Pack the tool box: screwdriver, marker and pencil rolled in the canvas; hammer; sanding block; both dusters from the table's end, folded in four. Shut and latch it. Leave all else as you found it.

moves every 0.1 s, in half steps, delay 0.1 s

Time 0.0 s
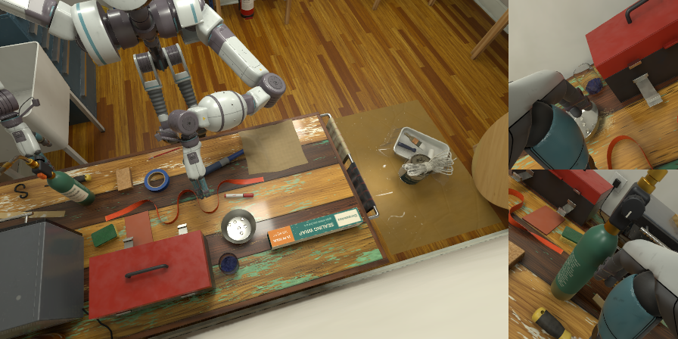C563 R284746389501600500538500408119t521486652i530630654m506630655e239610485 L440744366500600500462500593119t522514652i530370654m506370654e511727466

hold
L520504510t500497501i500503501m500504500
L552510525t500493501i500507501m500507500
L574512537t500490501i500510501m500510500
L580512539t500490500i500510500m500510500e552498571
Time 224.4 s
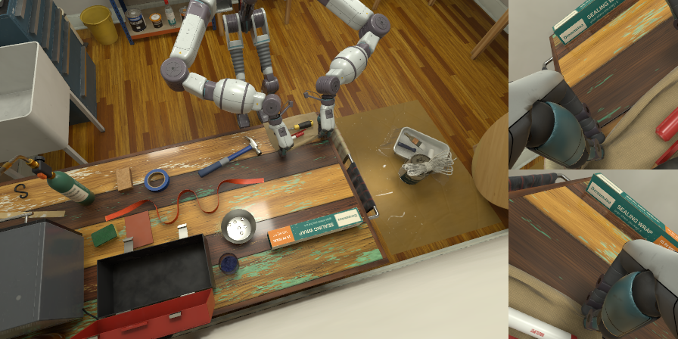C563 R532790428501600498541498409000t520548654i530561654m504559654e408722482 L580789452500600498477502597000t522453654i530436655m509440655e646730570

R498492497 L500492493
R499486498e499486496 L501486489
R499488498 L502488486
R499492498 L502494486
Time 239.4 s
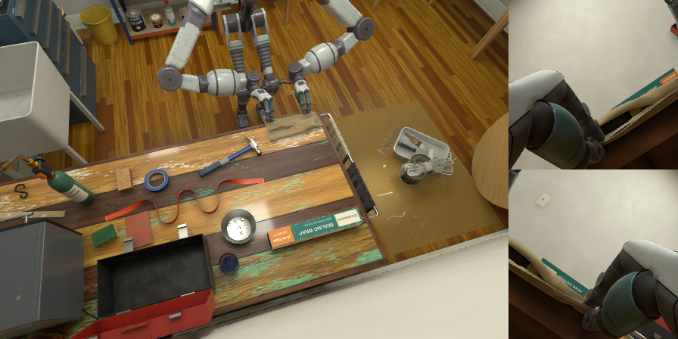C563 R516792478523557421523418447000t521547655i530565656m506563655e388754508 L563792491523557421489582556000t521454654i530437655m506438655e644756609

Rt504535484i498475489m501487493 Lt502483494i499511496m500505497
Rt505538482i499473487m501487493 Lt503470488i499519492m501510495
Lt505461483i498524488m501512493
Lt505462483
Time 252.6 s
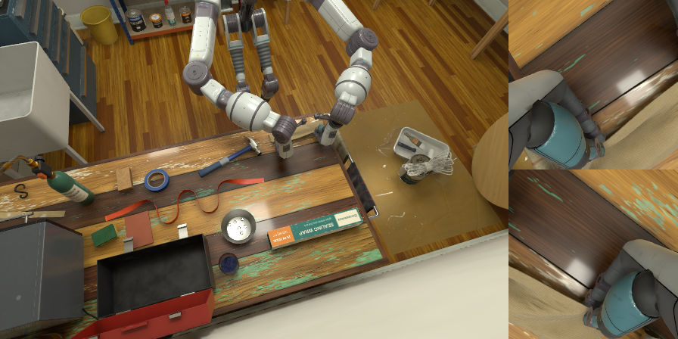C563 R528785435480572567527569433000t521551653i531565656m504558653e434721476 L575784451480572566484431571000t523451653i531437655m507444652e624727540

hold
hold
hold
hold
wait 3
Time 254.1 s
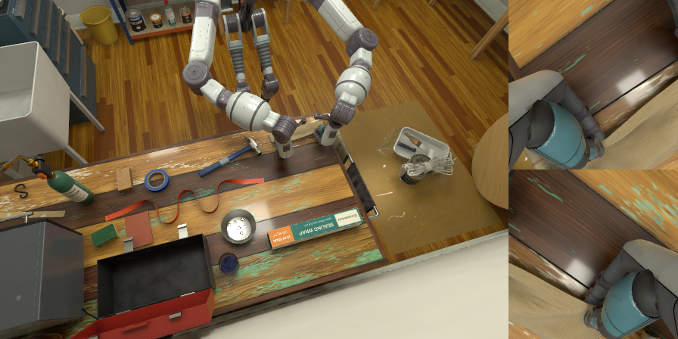C563 R528785435480572567527569433000t521550652i530569654m505567653e434721476 L575785450480572566484431571000t522451652i530431655m506434653e624727540

R500500497t500495501i499503500m501503501 Lt500504501i499498500m500496502
R503500490t500499501i500499500m500501501 L503500490t500501500i500501500m500498501
R505498484t500498500i500502500m500502500 L507500482t500502500i500499500m500497500
R507498480 L506498478t500504500i500496500
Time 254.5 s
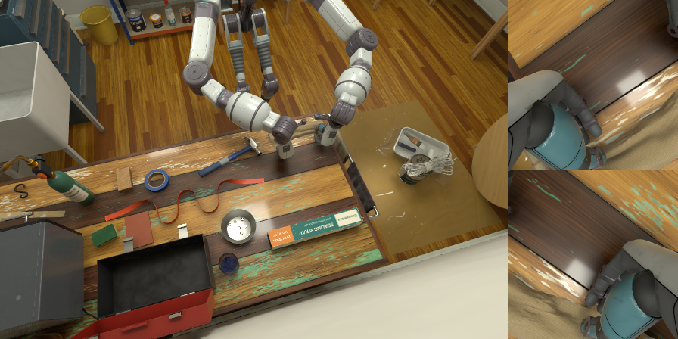C563 R529785433480572567527569433015t521540653i530576655m506576655e436721476 L575785449480572566484431571014t521460653i530425655m506425655e623727539

R509498478t500499500i500501500m500501500 L506498478t500501500i500499500m500499500
R509492478496500498500t500497500i500502500m500503500 L506494478497502500500t500503500i500497500m500497500
R507486480492500496500t500495500i500505500m500505500 L504490479492502499500t500505500i500495500m500495500
R508482481489498496500 L504486479490502497500
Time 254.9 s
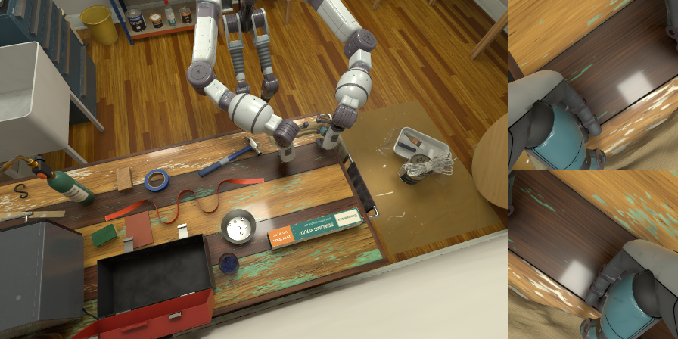C563 R530784428481573566528568432023t521536653i530579654m506580654e438720475 L577784444480573566485432572023t521463653i530421655m506420654e621725536

R508484484492498496500 L504486482492502499500
R504492489 L501490489494500499500
R501500494497500500500 L502498496
hold
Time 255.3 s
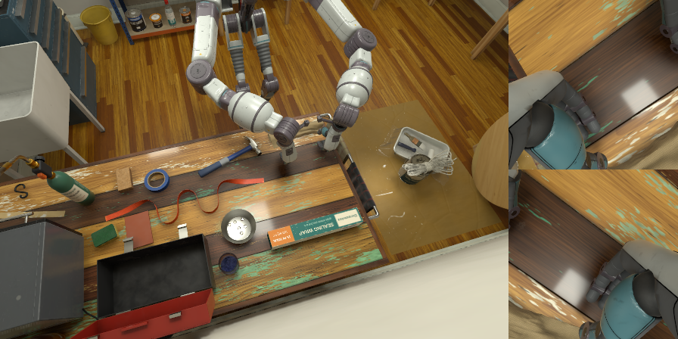C563 R532782425482576562530564430030t521533653i530583654m506583655e439719475 L577781441482576562485436575030t521467653i530417655m506417654e621724536

hold
R502488509492498496500t500498500i500501500m500501500 L495488506489502499500t500501500i500499500m500499500
R504476515483496491500t500495500i500505500m500505500e457490500 L489476511480504497500t500505500i500495500m500495500
R502470519479494489500t500492500i500508500m500508500e446484501 L487468515478504497500t500508500i500492500m500492500
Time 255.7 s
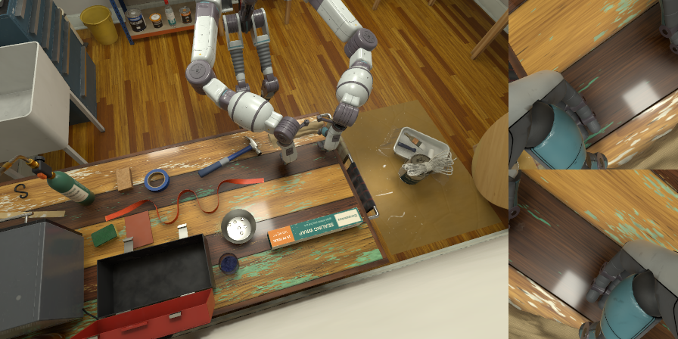C563 R532781426483580558532560427032t521532653i530584654m506584655e434718475 L577780441483580558485440578031t521468653i530416655m506416654e624724539

R502470519480494490500t500492500i500508500m500508500e451492505 L487470515478504497500t500509500i500492500m500492500
R501474517480496490500e454496505 L488476514478504497500
R502476516480496490500t500499500i500499500m500499500 L488478514479504496500t501500500i500501500m500501500
R498484527480494490500t500498500i500501500m500502500 L485484524478504494500t500502500i500499500m500498500e534496537
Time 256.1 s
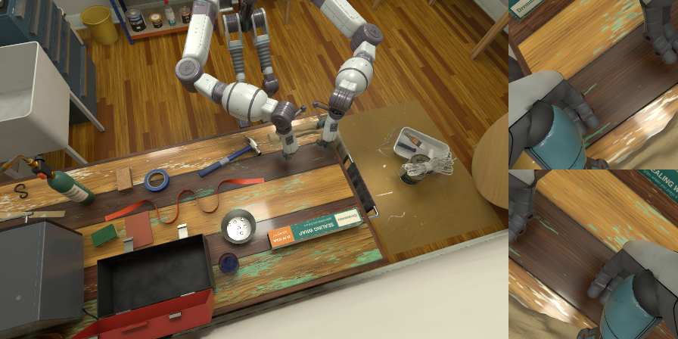C563 R533774429487589543539545419048t521524653i530593655m506593655e423716476 L574774444487589543486455588049t521477653i530407655m506407654e631724546

R495492539480494493500t500494500i500505500m500506500 L483490533478502494500t500505500i500495500m500495500
R492496546480496493500t500491500i500509500m500509500 L482494539479502496500t500509500i500491500m500491500
R494496545480496493500t501489500i500511500m500510500 L481496537479504496500t500511500i500489500m500490500
R494498542480496490500t501489500i500511500m500510500 L481498537479504496500t500511500i500489500m500489500
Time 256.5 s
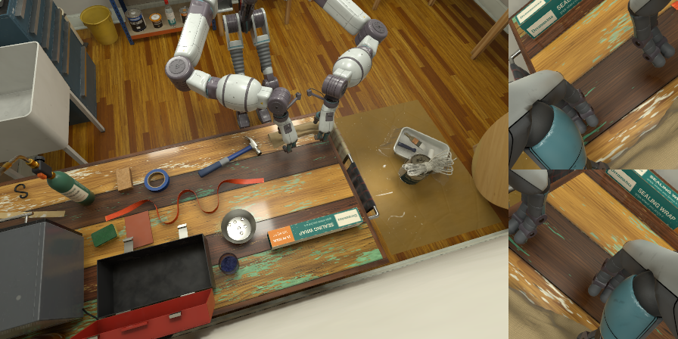C563 R532773437491596528544529415062t521517653i530599655m506599655e413717479 L571772450492596528486471595061t521483653i530401655m506401655e639725556

R493498543481496492500 L481498537479504496500
R491498544480496493500t500496500m500504500 L481496537478504494500
R494496542480496493500e467502513 L482498536481502495500
R498498527489496496500 L489498521489502499500
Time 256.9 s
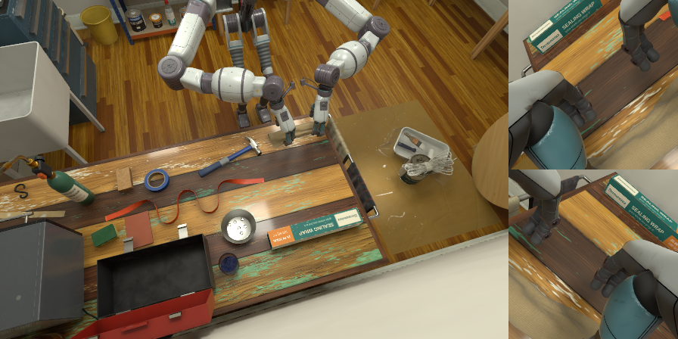C563 R530772446496599511548512413079t522508653i530608655m506608655e404719483 L566772458497599511488488599079t521492653i530392655m506392655e643727564

hold
L500502497500500500500
hold
hold
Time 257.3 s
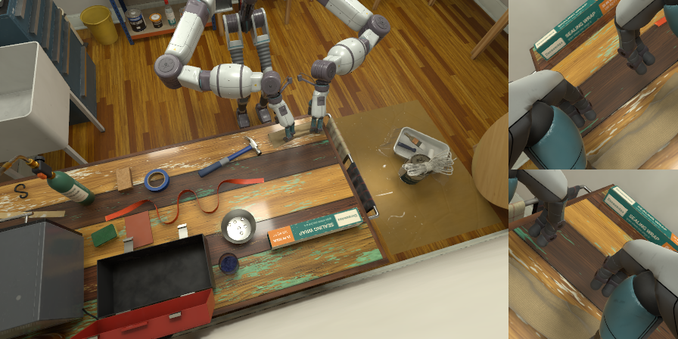C563 R531772448497600508549509413080t521508653i530608655m506608655e403719483 L566772459497600508489492599079t521492653i530392655m506392655e644728565

R498498501
hold
L500500500
R500500500
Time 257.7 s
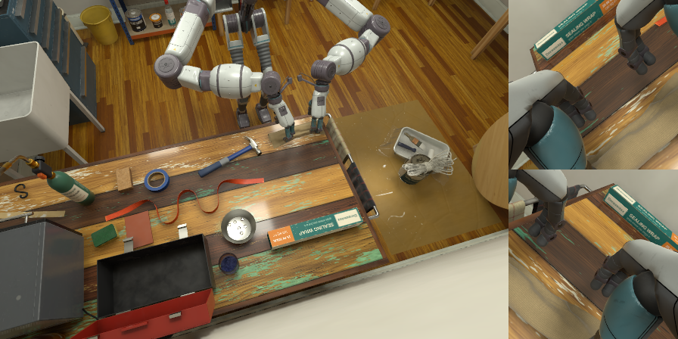C563 R530772448497600509549509413080t521508653i530608655m506608655e403719483 L566772459497600508489492599079t521492653i530392655m506392655e644728565

L501500502
hold
hold
hold
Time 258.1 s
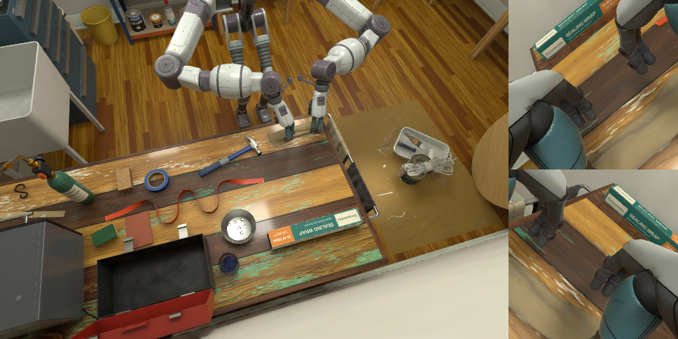C563 R530772448497600509549509413080t521508653i530608655m506608655e403719483 L566772459497600508489492599079t521492653i530392655m506392655e644728566

R499514506496504498500t500498500i500502500m500502500 L496512505495502504500
R499526511492506499500 L496526511492502509500e513512530
R497532515490508497500 L497532515490502510500
R498528514490508497500 L498530514487502510500
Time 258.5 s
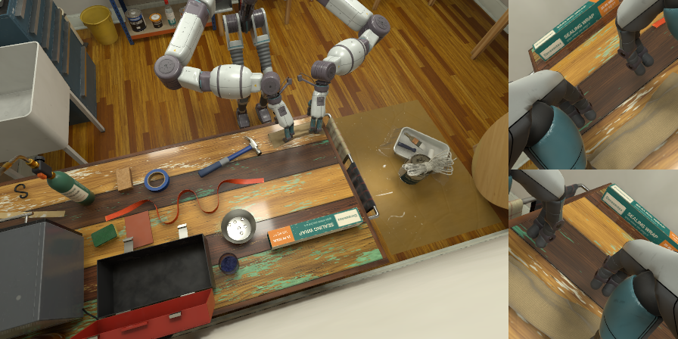C563 R530775449498600505547505412083t521506653i530609655m506610655e402722484 L565775461493600504490495599079t521492653i530392655m506392655e646730571

R498530514490508497500 L495530514487502510500
R500530513492506499500 L497532512490502510500i500501500m500501500
R500528507494504499500 L496528508
R501526504e500508503 L498522504t500499500
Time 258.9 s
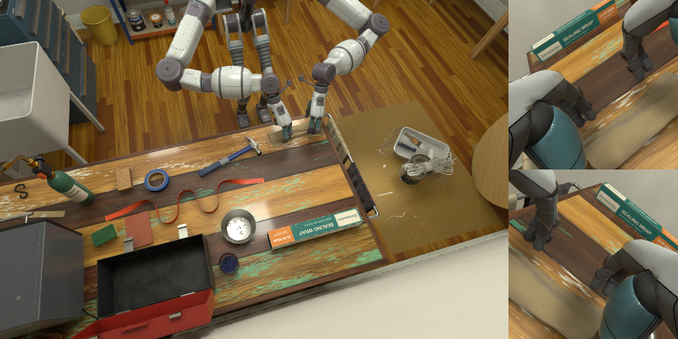C563 R530782451500600499542499409083t521506653i530610655m506610655e402727486 L564782463487599497492502600079t521492653i530393655m506392655e647734578

R500524500 L498520501
R500522500 L497520500
R501522502 L498522501
R501522502 L498520501
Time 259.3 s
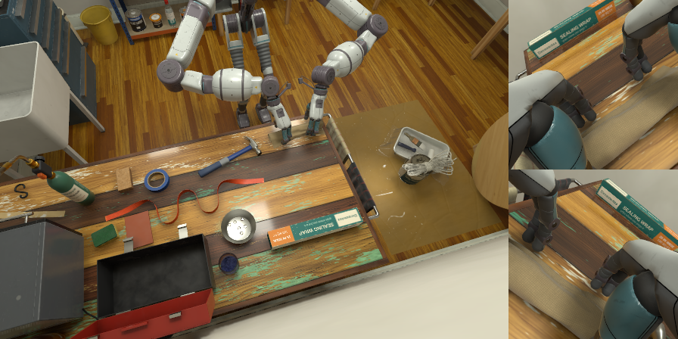C563 R530787452500600498541498409083t521506653i530610655m506610655e402729486 L563786463486599497492502600078t521491653i530393655m506393655e647736578

R500514500 L500512500
L500504500
hold
Rt500504500i500496500m500497500 Lt500496500i500503500m500504500
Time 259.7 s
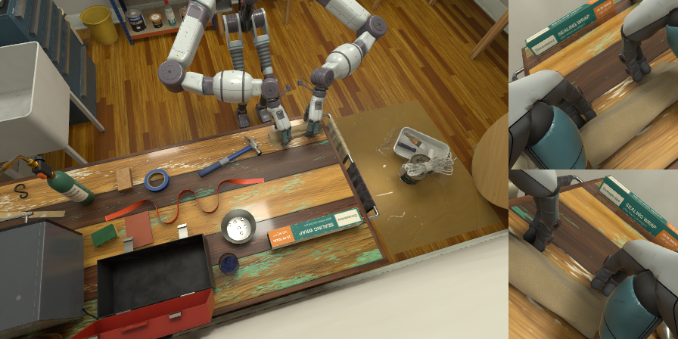C563 R530789452500600498541498409083t521506653i530610655m506610655e402730487 L563788464486599497492502600078t521491653i530393655m506393655e646737579

Rt500507500i500493500m500493500 Lt500492500i500506500m500507500
Rt500510500i500490500m500490500 Lt500490500i500509500m500510500
Rt500511500i500490500m500489500 Lt500496500i500510500m500505500
Rt500499500i500499500m500499500 Lt500497500i500505500m500505500
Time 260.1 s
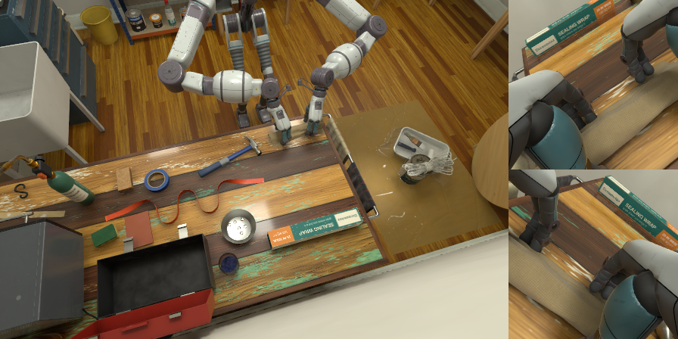C563 R530789452500600498541498409063t522516653i530599655m506599655e402730487 L563788464486599497492502600060t521482653i530402655m506402655e646737579

Rt500503500i500498500m500499500 Lt500497500i500503500m500504500
Rt500499500i500498500m500498500
Rt500504500i500495500m500495500 Lt501500500i500502500m500501500
Rt500505500i500495500m500495500 Lt500496500i500505500m500502500
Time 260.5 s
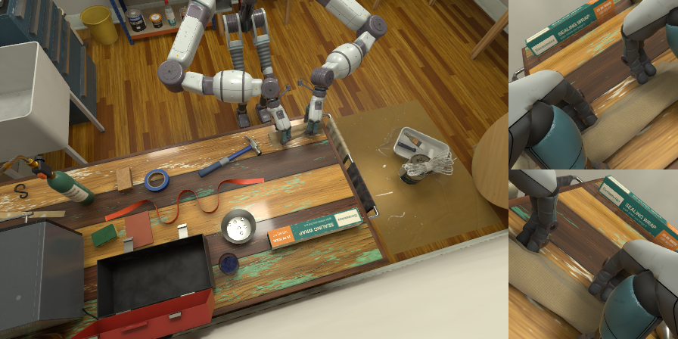C563 R530789452500600498541498409059t522517653i530596655m506597655e402730487 L563788464486599497492502600054t521480653i530405655m506406655e646737579

Ri500497500 Lt500498500i500501500m499500500
Rt499500500i500499500m500499500 Lm500499500
Rt500503500i500497500m500498500 Lm500499500
Rt500507499i500494499m500497499
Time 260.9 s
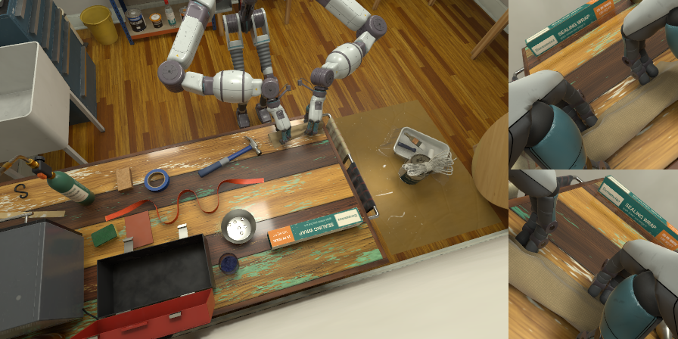C563 R530789452500600498541498409052t521521653i530593655m506593655e402730487 L563788464486599497492502600052t521478653i530406655m506405655e646737579

Rt501510499i500493499m500496499
Rm500496499
Rt500502500m500497500
hold
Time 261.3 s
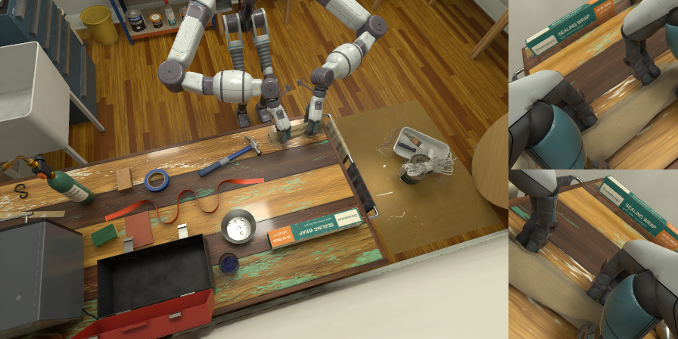C563 R530789452500600498541498409038t522529653i530586654m506589654e402730487 L563788464486599497492502600052t521478653i530406655m506405655e646737579

Rt499499500m500499500
Rm500499500
Rt500498500
Ri500500501
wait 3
Rt500503500i500498499m500499500 Lt500497500i500504500m500504500
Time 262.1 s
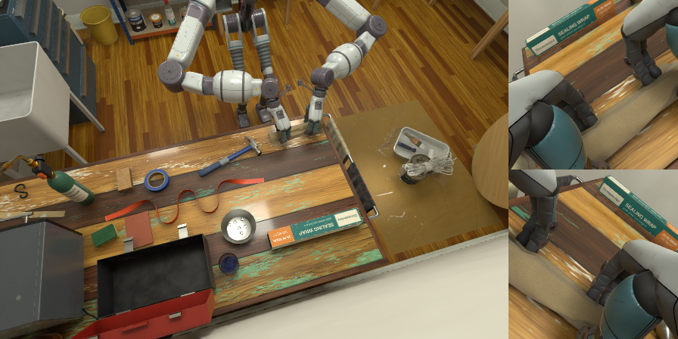C563 R530789452500600498541498409039t522527653i530586655m506587654e402730487 L563788464486599497492502600052t521478653i530406655m506405655e646737579

Rt500506499i500496499m500497500 Lt500498500i500502500m500501500
Rt500507499i500495499 Lt500494499i500504499m500502499
Rt500506500m500497500 Lt500498500i500502500m500503500
R502500499t500505500i500496500 Li500502500m500501500
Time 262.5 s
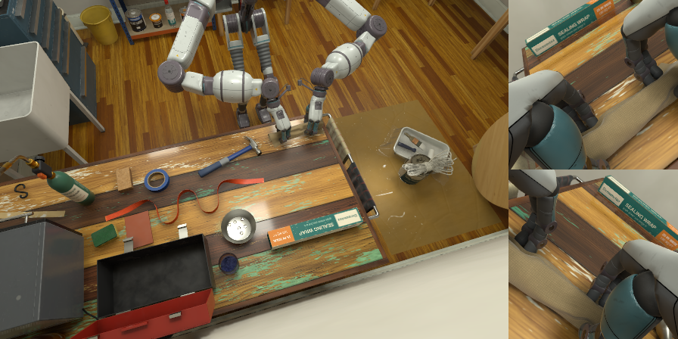C563 R530789452500600498541498409030t522533652i530582654m506584654e402730487 L563788464486599497492502600045t521475653i530410655m506409654e646737579

Rm500498500 Lt500497500i500504500m500501500
R500502500t500502500m500498500 Lt500492499i500507499m500502500
Lt501491499m500503500
Rt501505499i500495499m500497500 Lt501492499i500506499m500503500
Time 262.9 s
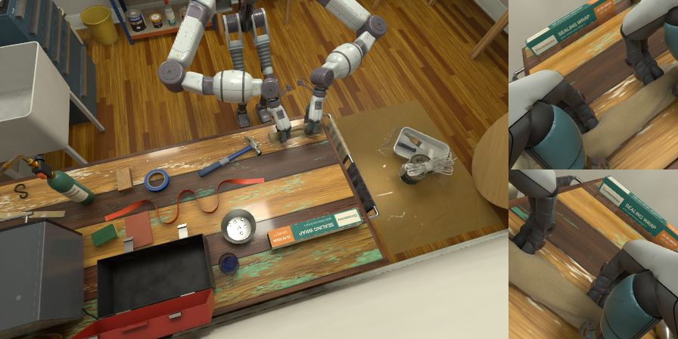C563 R530789452500600498541498409028t521533653i530582654m506582654e403730487 L563788464486599497492502600040t521472653i530413654m506411654e646737579

Lt501492499m500503499
Rt501506499i500495499 Li500506499
Rt500504499i500496499 Lt501492499m500502500
Li500507499
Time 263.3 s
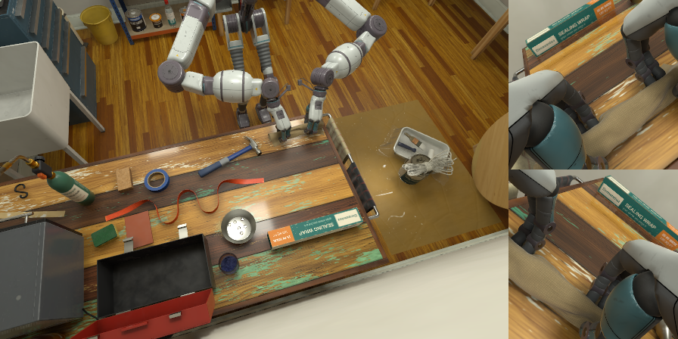C563 R530789452500600498541498409026t521534653i530581654m506579654e402730487 L563788464486599496492502600038t521472653i530413655m506414654e646737579

Lt501492499
Lt501491499i500508499m500502500
hold
Rt501505500i500496500m500499500
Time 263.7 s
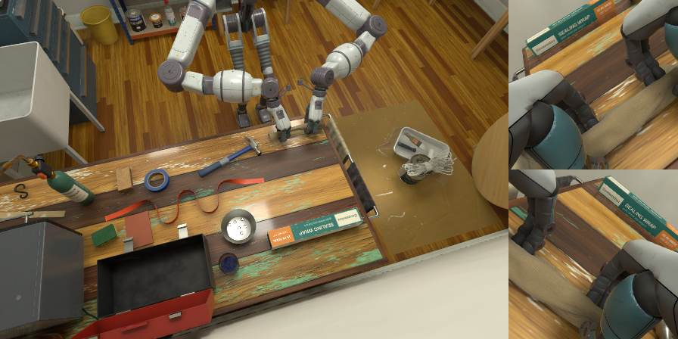C563 R530789452500600498541498409025t521534652i530580654m506579654e403729487 L563788464486599496492502600037t520472653i530413655m506415654e646737579

Rt501506499i500495499 Lt501490498i500509498m500502499
Rt501507499i500494499m500499500
Rm500498500
hold
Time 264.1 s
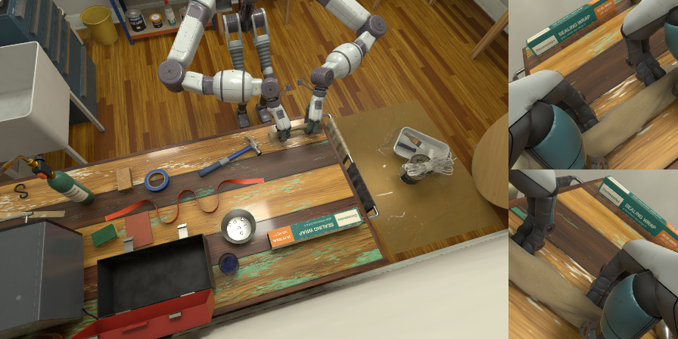C563 R530789452500600498541498409024t521535653i530580655m506578654e403729487 L563788464486599496491502600037t521472653i530414655m506415654e646737579

Rt501508499i500493499
hold
Rm500499500
R500504500t501505499i500494499
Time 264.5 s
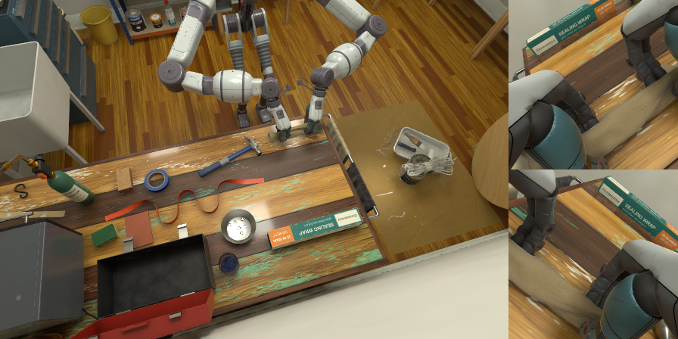C563 R530789452501600498541498409023t521535653i530580655m506577654e403729487 L563788464486599496491502600037t521472653i530414655m506415654e646737579

R500498500t501504499i500495499 L500496500
R500492500t500503500 L500488500
R500484500m500501501 L499482498
R500480500t500501500 L499478498e506482495
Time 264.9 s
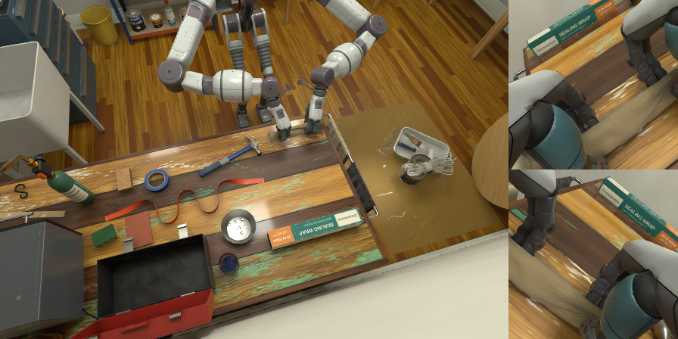C563 R530787452500600498541498409019t521537653i530576654m506577654e402729486 L563786464487599497491502600037t520472653i530414655m506415654e647736578

R500478500m499500500 L500476500e506484498
R500478500m500499500 L500476500e504490499
R500478500t500498500i500505500m500503500 L500480500e504492499
R500480500 L502480499
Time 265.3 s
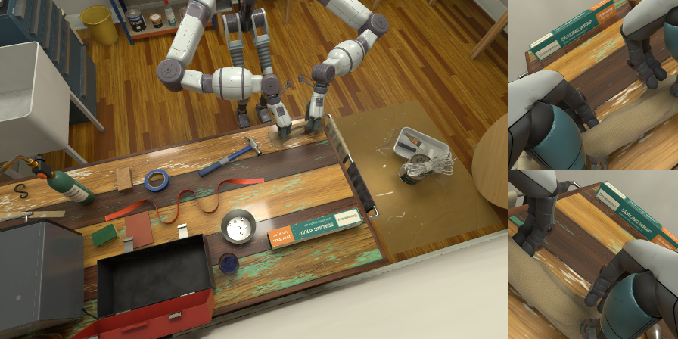C563 R530782452500600498541498409019t521537653i530577654m506577654e402727486 L563781464486599496492502600036t520471653i530415655m506415654e647734578

R502486499m500503500 L500486500
hold
R500500500
hold
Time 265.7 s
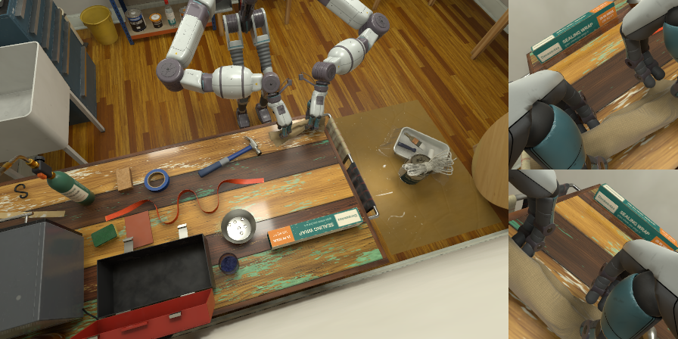C563 R530780452500600498541498409024t521536653i530580654m506580654e402726485 L563780464487599497492502600036t520471653i530415655m506415654e648733577

hold
hold
R501496502t500496500i500504500m500504500 L500506500
R503494500t500492500i500507500m500508500 L500512500
Rt500490500i500510500m500510500 L500516500
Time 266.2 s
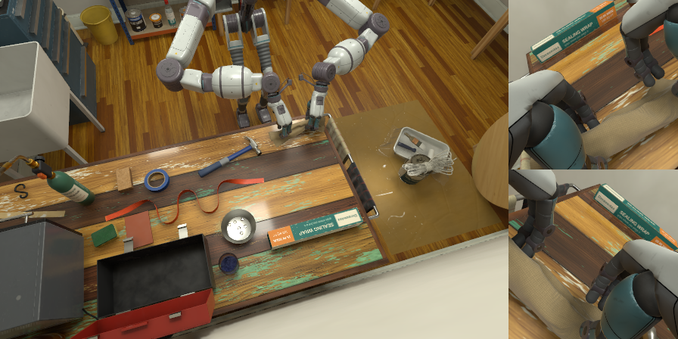C563 R530780452500600498541498409032t521532653i530584654m506584654e403726485 L563781464487599497492502600036t520471653i530415655m506415654e647734577

R500498500t500489500i500510500m500511500 L500514500
Rt500489500i500511500m500511500 L500514500
Rt500489500i500511500m500511500 L500514500
Rt500489500i500511500m500510500 L500514500
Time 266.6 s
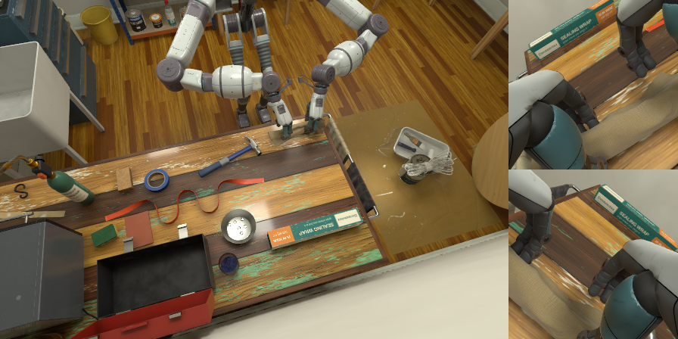C563 R530779452500600498541498409060t521518653i530598654m506599655e403726485 L563784464486599497492502600036t520471653i530415655m506415654e647735578

Rt500489500i500510500m500510500 L500514500
Rt500489500i500510500m500510500 L500516500
L500516500
Rm500504500
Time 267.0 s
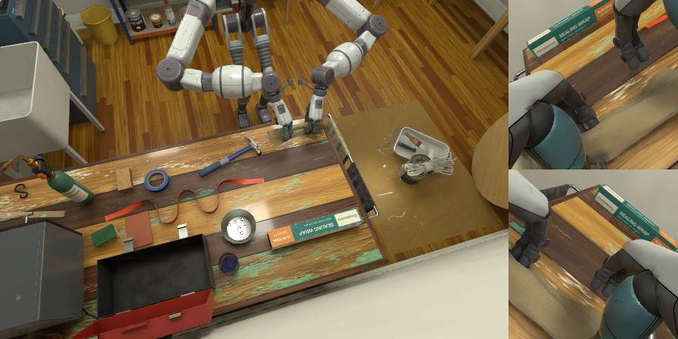C563 R530779452500600498541498409085t521505653i530611654m506611655e403726485 L563787463486599497492502600036t519471653i530415655m506414654e647737578

hold
hold
hold
hold
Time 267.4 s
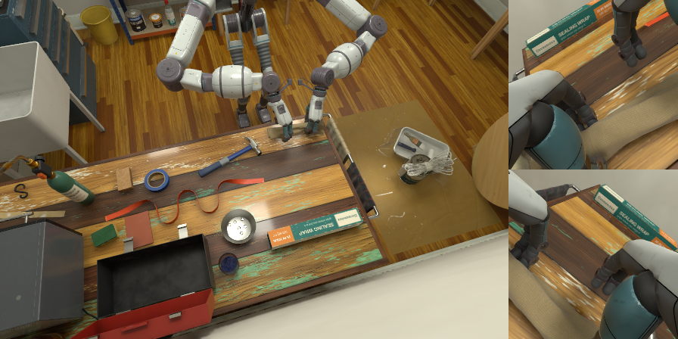C563 R530779452500600498541498409087t521504653i530612654m506612655e403726485 L563788463486599497492502600034t520470653i530416654m506415654e646737579

hold
hold
hold
hold
